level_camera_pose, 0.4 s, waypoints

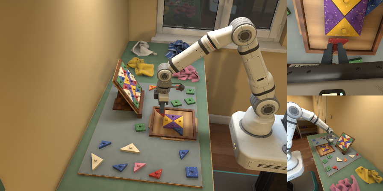R 108 843 1058, 0 100 0, 0 0 -100, 11. Base. Camera 925, 1 58 81, 100 -2 0
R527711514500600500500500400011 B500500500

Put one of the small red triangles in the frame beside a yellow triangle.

R526714518500600500502500400008
